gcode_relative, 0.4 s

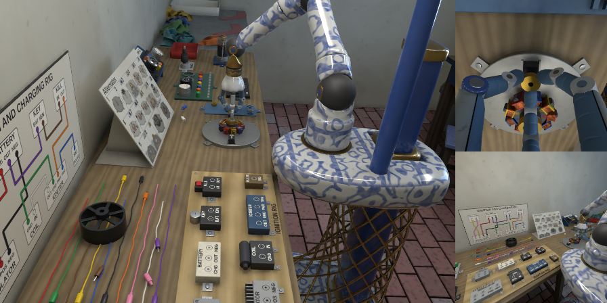R 354 -336 61, -1 0 -100, -87 48 1, 20, tips 0 -18 145, 15 9 146, -16 8 145. Base. Camera 412 1113 743, -3 -86 -52, -100 0 5

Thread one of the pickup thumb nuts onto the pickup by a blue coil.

G91 G1 X0.0 Y0.0 Z-7.9 A0.0 B0.0 C0.0 S4.6
